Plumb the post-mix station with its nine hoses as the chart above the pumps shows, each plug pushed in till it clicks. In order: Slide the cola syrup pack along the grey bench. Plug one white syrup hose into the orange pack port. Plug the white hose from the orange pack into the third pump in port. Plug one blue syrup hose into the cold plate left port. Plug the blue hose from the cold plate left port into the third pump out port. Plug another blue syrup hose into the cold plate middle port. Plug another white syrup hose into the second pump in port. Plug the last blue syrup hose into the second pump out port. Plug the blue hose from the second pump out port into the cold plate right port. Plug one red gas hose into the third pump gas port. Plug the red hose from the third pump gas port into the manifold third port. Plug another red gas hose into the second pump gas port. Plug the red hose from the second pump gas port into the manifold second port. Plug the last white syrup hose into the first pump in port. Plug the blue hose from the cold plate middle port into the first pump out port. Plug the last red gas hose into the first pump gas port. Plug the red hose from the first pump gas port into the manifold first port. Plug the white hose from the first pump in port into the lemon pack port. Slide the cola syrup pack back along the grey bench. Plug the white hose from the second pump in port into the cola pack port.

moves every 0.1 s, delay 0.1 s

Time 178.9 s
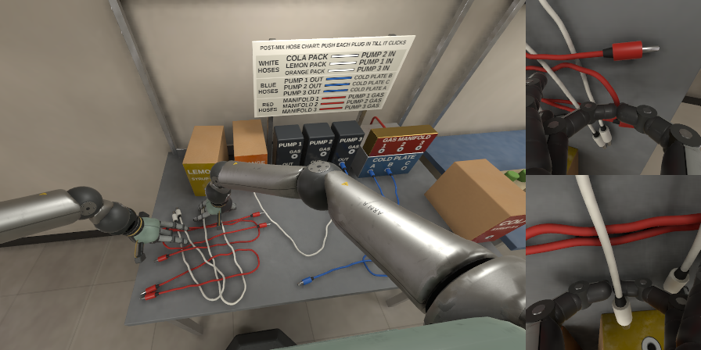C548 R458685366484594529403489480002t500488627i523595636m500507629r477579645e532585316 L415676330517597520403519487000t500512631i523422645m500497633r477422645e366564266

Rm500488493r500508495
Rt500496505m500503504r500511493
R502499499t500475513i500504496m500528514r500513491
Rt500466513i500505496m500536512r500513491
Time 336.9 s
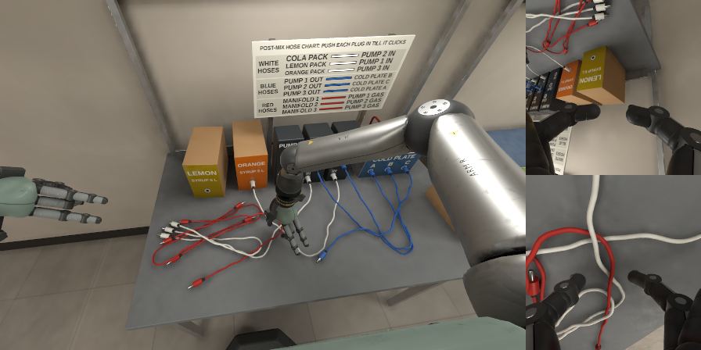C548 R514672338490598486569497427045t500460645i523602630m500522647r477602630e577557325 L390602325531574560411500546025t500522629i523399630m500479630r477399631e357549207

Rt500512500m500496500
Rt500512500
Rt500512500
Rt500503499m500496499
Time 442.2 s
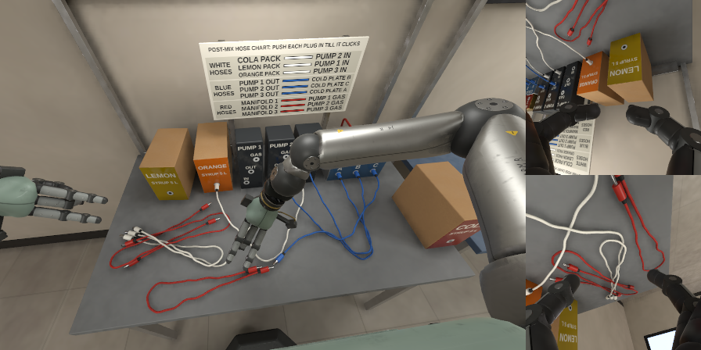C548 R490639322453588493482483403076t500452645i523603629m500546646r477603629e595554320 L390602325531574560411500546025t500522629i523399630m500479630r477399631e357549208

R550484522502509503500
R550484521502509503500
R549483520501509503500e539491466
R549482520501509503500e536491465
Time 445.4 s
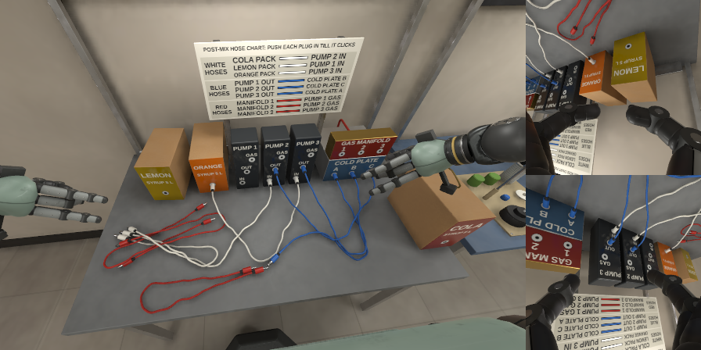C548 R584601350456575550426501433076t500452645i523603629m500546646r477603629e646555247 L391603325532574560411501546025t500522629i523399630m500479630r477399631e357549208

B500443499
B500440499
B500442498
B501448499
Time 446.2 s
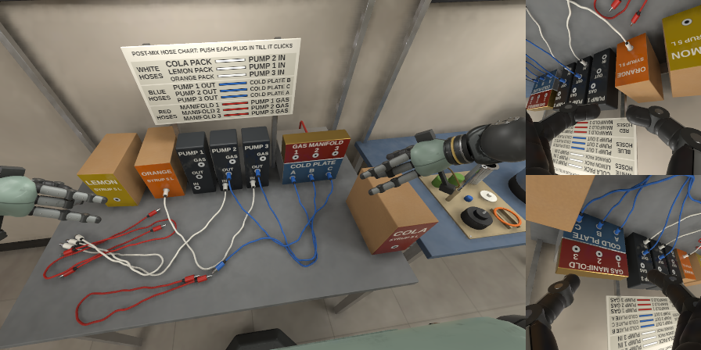C548 R582603350454574549426499433076t500452645i523603629m500546646r477603629e642555247 L389602325530574559411500546025t500522629i523399630m500479630r477399631e353549207

hold
hold
hold
hold
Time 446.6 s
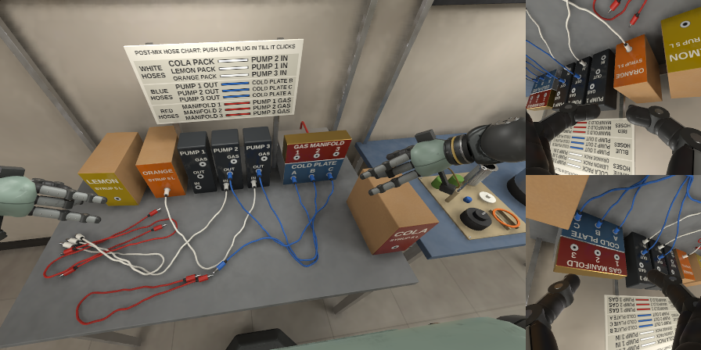C548 R583602350455575549426500433076t500452645i523603629m500546646r477603629e647555247 L390602325531574560411500546025t500522629i523399630m500479630r477399631e358549208

hold
hold
hold
L500502498500501500500
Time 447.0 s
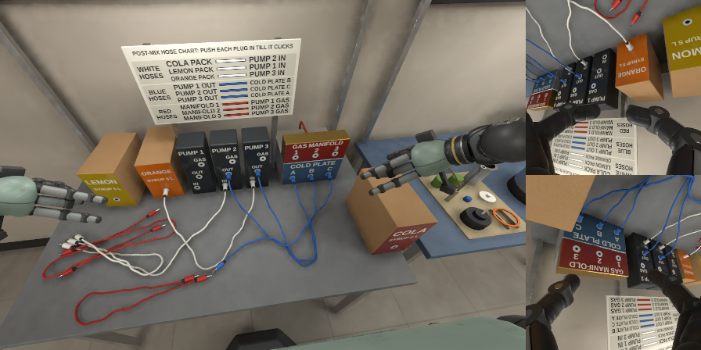C548 R582602350455574549426500433076t500452645i523603629m500546646r477603629e645555247 L389602325531574560411500546025t500522629i523399630m500479630r477399631e356549208

L506511496498504500500
L514522494496508500500
L522533492495512500500
L527539489494514500500
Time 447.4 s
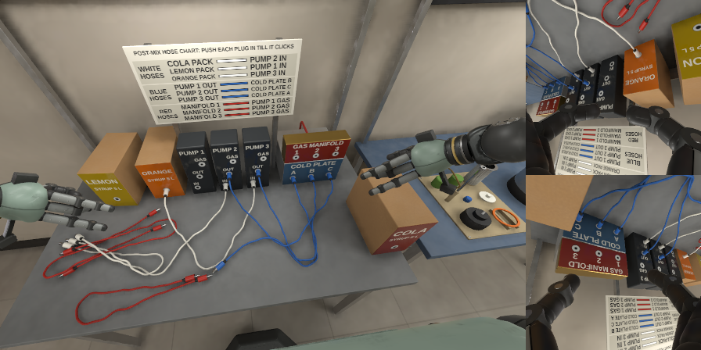C548 R583602350455574549426500433076t500452645i523603629m500546646r477603629e645555247 L394609324536576554415502553025t500522629i523399630m500479630r477399631e356550210

L530542486493515501500
L530542485494515501500
L532542484494515502500
L533541483494515503500
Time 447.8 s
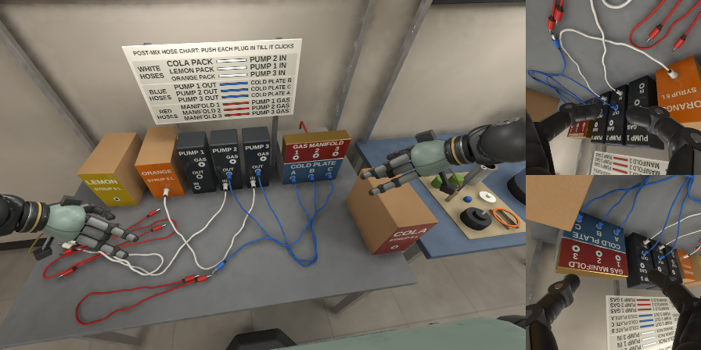C548 R583602350455574549426500433076t500452645i523603629m500546646r477603629e645555247 L407628318545581537429507571025t500522629i523399630m500479630r477399631e355553219

L533539484495514503500
L533540484495514503500
L533540484495513504500
L533540483496513504500
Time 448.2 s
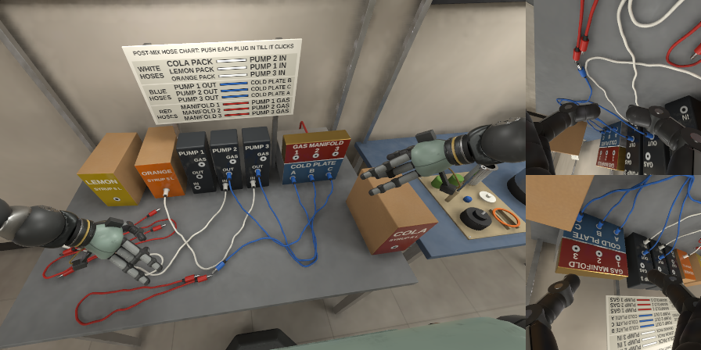C548 R583602350455574549426500433076t500452645i523603629m500546646r477603629e645555247 L421645311547586520446510583025t500522629i523399630m500479630r477399631e355559231

L535536479497513505500e507518531
L536530475497513506500e508516530
L534529476498511506500
L530532480499508505500
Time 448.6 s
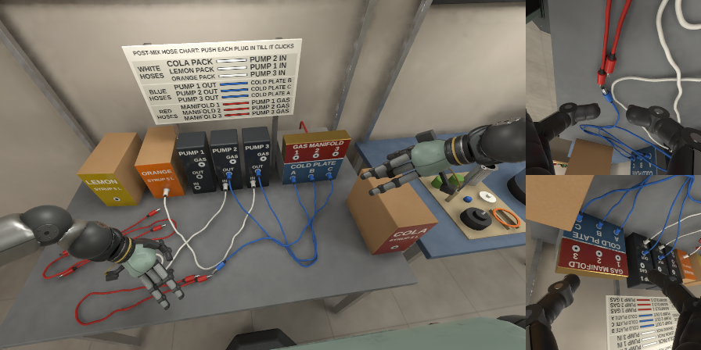C548 R583602350455574549426500433076t500452645i523603629m500546646r477603629e645555246 L437661301543590507462511592025t500522629i523399630m500479630r477399631e358568245

L521529489500505503500
L511523496
L504513498
hold
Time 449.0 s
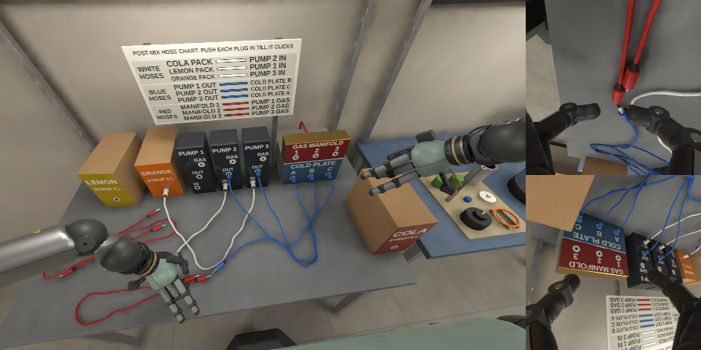C548 R583602350455574549426500433076t500452645i523603629m500546646r477603629e645555246 L444673297540592504467510594025t500522629i523399630m500479630r477399631e362576252

hold
L500499499
hold
hold
hold
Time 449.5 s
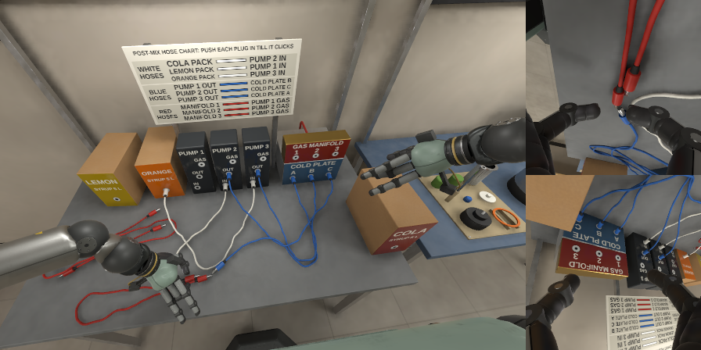C548 R583602350455574549426500433076t500452645i523603629m500546646r477603629e645555246 L444673297540592504467510594025t500522629i523399630m500479630r477399631e362577253

L500499500
hold
hold
hold
L508507503t500502500m500498500
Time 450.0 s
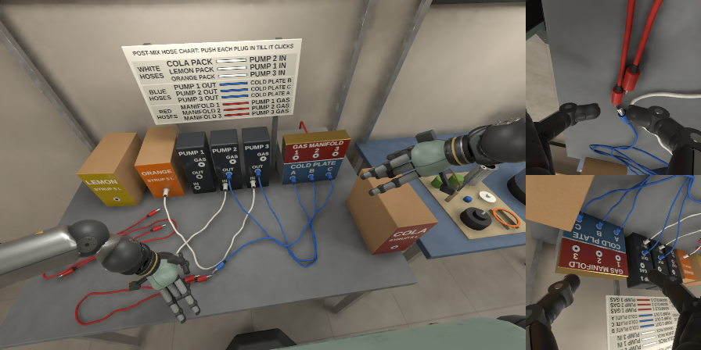C548 R583602350455574549426500433076t500452645i523603629m500546646r477603629e645555246 L445673298540592504467510594025t500522629i523399630m500479630r477399631e362577253

L517514507500501500500
L520519508
L517520507
L510519503
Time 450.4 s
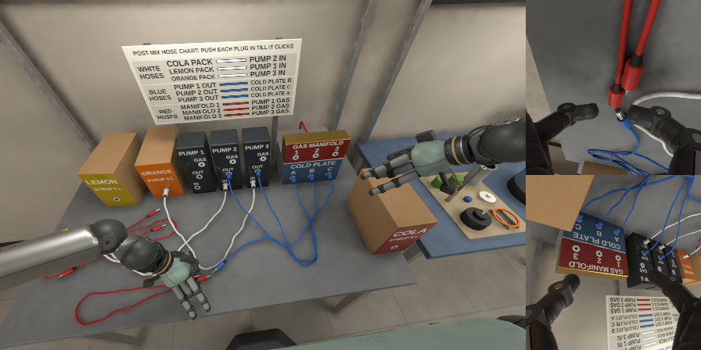C548 R583602350455574549426500433076t500452645i523603629m500546646r477603629e645555246 L451679301540592503468511594029t500524629i523399630m500477630r477399631e366582258

L504516501
L500509500501500500500
hold
hold
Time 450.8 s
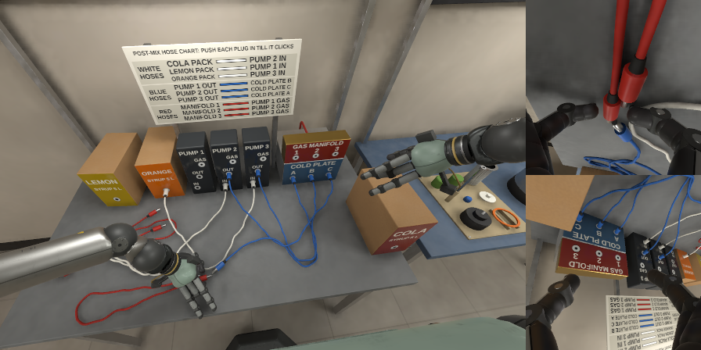C548 R583602350455574549426500433076t500452645i523603629m500546646r477603629e645555247 L453684302540592504468509594028t500523628i523399630m500477630r477399631e369586261

Lt500501502
Lt500499501m500501500r500498498
Lt500495501m500505500
Lt500496501
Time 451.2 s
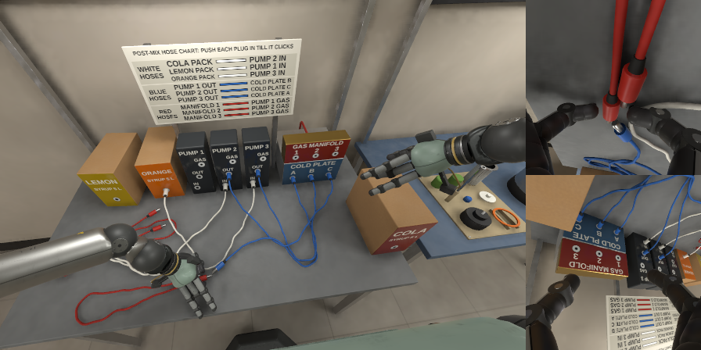C548 R582602350455574549426500433076t500452645i523603629m500546646r477603629e645555247 L453684302540592505468509594027t500523628i523399630m500478630r477399631e369586261

Lm500505500r500498498
L500502496t500502501m500505500
Lm500505500
Lm500505500
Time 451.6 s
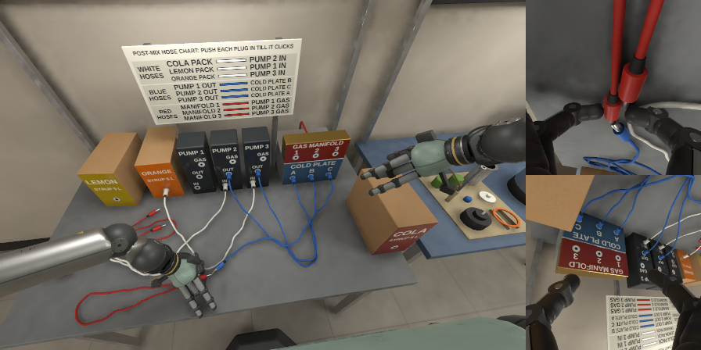C548 R583602350455574549426500433076t500452645i523603629m500546646r477603629e645555246 L453684302540592505468509594020t500521628i523399630m500484630r477400631e369586261

Lm500505500
Lm500505500
Lm500505500
Lm500505500
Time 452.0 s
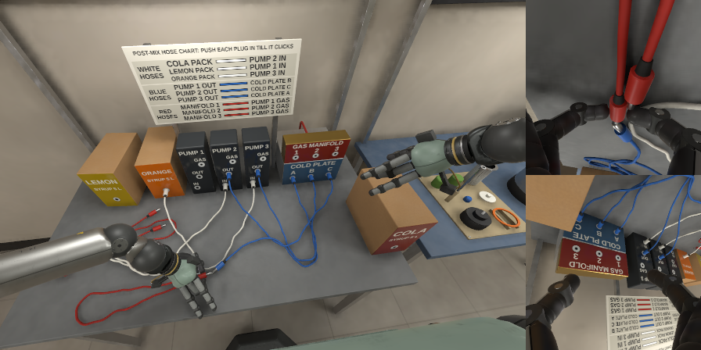C548 R583602350455574549426500433076t500452645i523603629m500546646r477603629e645555247 L453684302540592505468509594016t500522628i523399630m500489631r477400631e369586261

Lt500499501m500501500
Lt500496500i500499499m500503498r500498498
Lt500493499i500502502m500506496r500501501
Lt500492498i500506505m500508495r500505504
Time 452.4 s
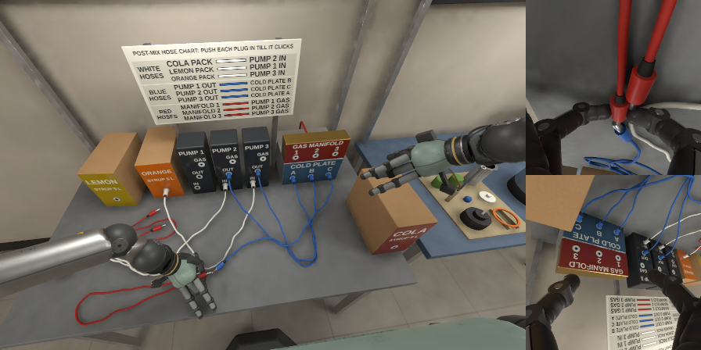C548 R583602350455574549426500433076t500452645i523603629m500546646r477603629e645555247 L453684302540592505468509594013t500522628i523399631m500491630r477400632e369586261

Li500508506r500507505
Li500508506m500508496r500507505
Li500507505r500507505
Li500507505r500507504
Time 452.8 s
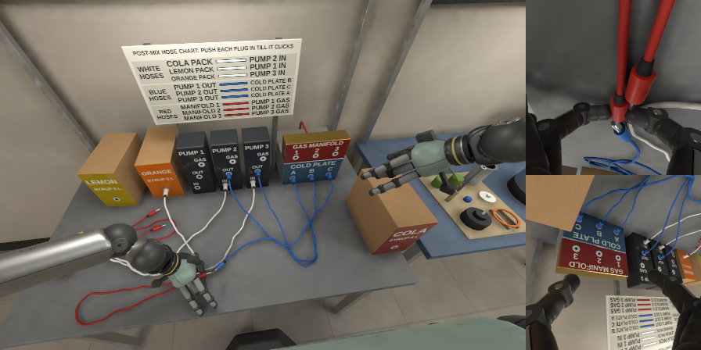C548 R583602350455574549426500433076t500452645i523603629m500546646r477603629e645555246 L453684302540592505468509594011t500520628i523405636m500492630r477407637e369586261

Lm500509496r500507504
hold
Lt500493498i500507504r500506503
Li500506504r500506503
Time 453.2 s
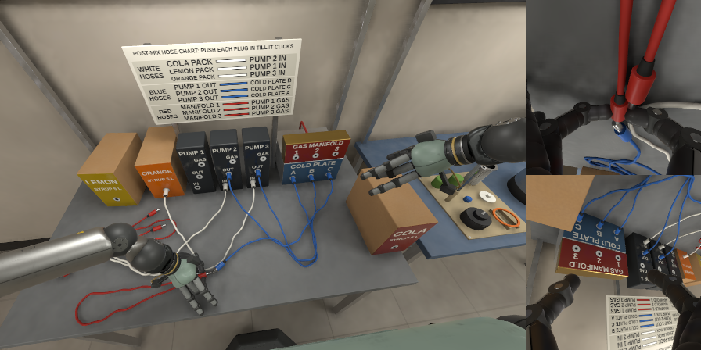C548 R583602350455574549426500433076t500452645i523603629m500546646r477603629e645555246 L453684302540592504468510594011t500520628i523407637m500492631r477415641e369586261

L500502497
L504501492i500507504r500505502
L509499486
L512499483i500507504m500509495r500502501
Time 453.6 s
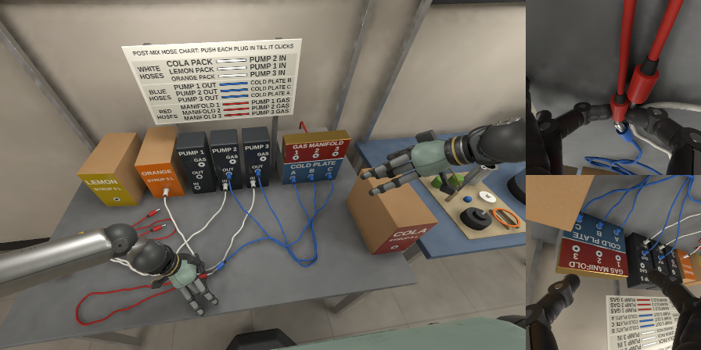C548 R583602350455574549426500433076t500452645i523603629m500546646r477603629e645555246 L454684300540592504468510594011t500520629i523410639m500492631r477421644e369586261

L513500485t500493497i500507504e502502502
L512500486
L510500488i500506503
L508501488
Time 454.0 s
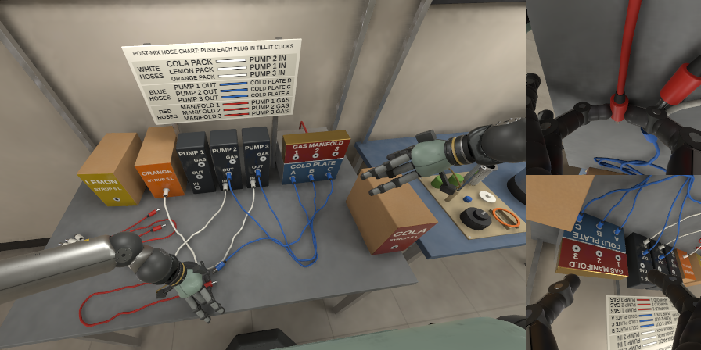C548 R582602350455574549426500433076t500452645i523603629m500546646r477603629e645555246 L459684294540592504468510594011t500520629i523417643m500492631r477422645e369587261

L507502490
L504502492i500503501
hold
L500501498
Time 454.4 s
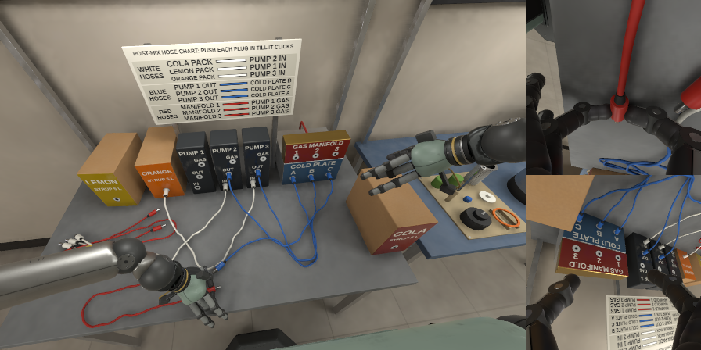C548 R583602350455574549426500433076t500452645i523603629m500546646r477603629e645555246 L462684291540592504468510594011t500520629i523421645m500492631r477422645e370588261

hold
Lt500495498m500507496
Lt500498499m500503499
Lt500501500m500500501
Lm500499500
Lt500501500
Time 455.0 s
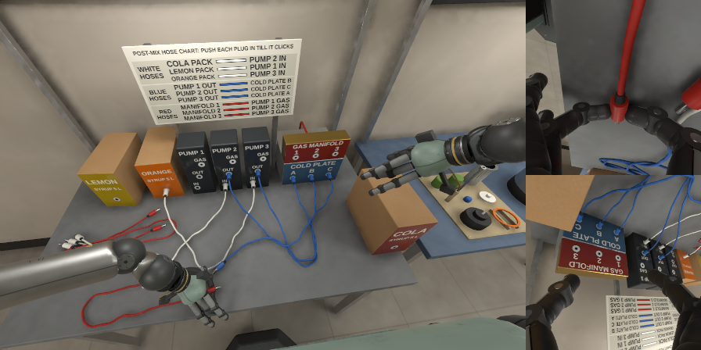C548 R583602350455574549426500433076t500452645i523603629m500546646r477603629e645555247 L462684291540592504468510594012t500521629i523422645m500491631r477422645e370588261

Lt500501500m500499500
Lt500503500m500497500
Lt500507501i500492496m500491500r500492496
Lt500509500i500486492m500486499r500484491
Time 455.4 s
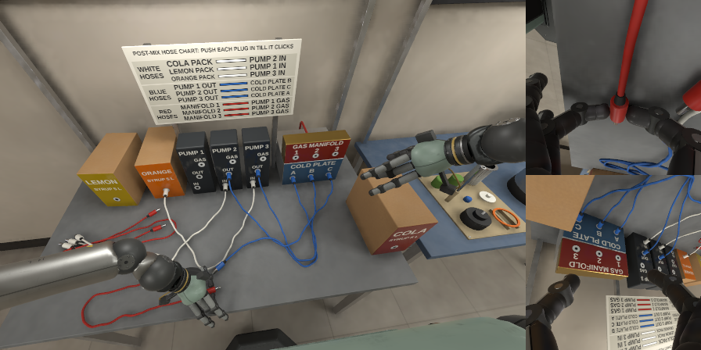C548 R583602350455574549426500433076t500452645i523603629m500546646r477603629e645555247 L462685291540592504468510594016t500522628i523422645m500488631r477422645e370588261

Lt500509501i500486492m500490500r500483490
Lt500508501i500487491m500495500r500485490
Li500490493r500489492
L498500499t500505502i500492495r500493494
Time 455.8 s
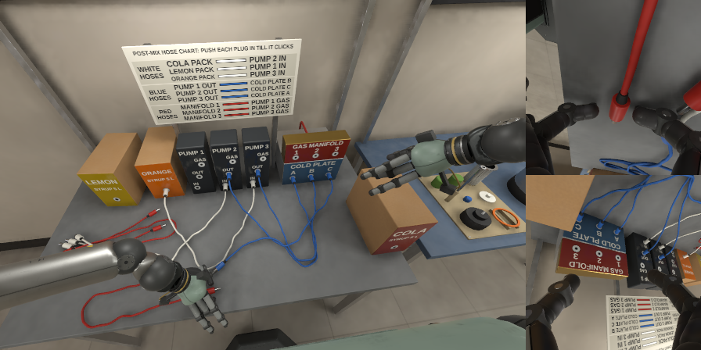C548 R582602350455574549426500433076t500452645i523603629m500546646r477603629e645555247 L462685291540592504468510594034t500529628i523407636m500478631r477404634e370589261

L494500498t500503502i500495497r500496496
L490501496i500496497
L487501495t500501502r500496496
L486501495t500500502i500498498r500496496
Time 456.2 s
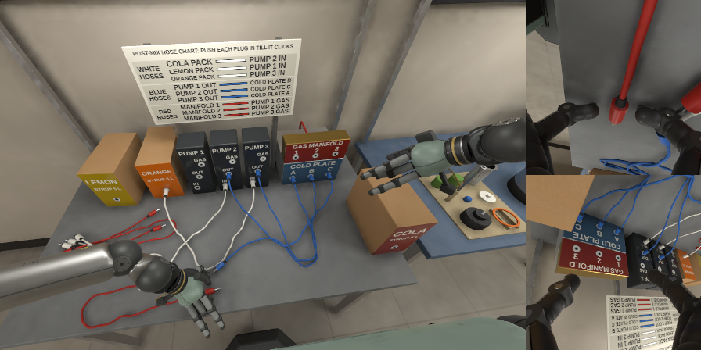C548 R582602350455574549426500433076t500452645i523603629m500546646r477603629e645555246 L460684290540592504468510594036t500532629i523399631m500478631r477402633e369588259

L487501495t500499502r500496496
L488502495t500498501
L492502496i500497497
Lt500499501
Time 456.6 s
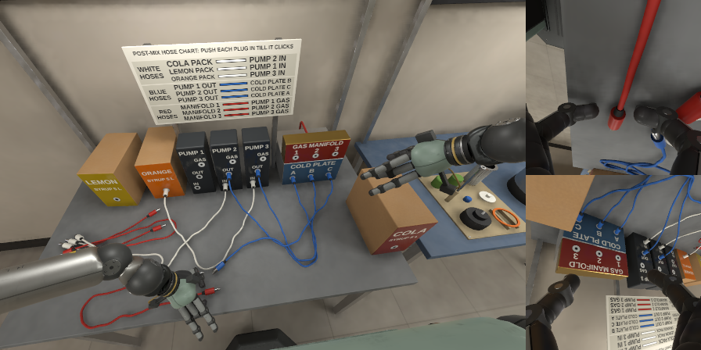C548 R582602350455574549426500433076t500452645i523603629m500546646r477603629e645555247 L455684289540592504469509594034t500530629i523400631m500478631r477402633e366586256

Lt500499501r500496496
hold
Lt500497500i500498498m500502500r500495496
L499502500499502500500t500494500m500505500
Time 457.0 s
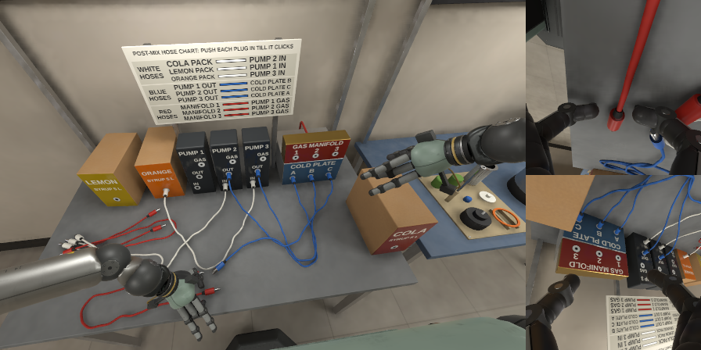C548 R582602350455574549426500433076t500452645i523603629m500546646r477603629e645555247 L455684289540592504469509594033t500529629i523399631m500478631r477402633e366585255

L499502502499505500500
L500502503499505500500t500495500
L500502503500505500500t500497500
Lt500498501
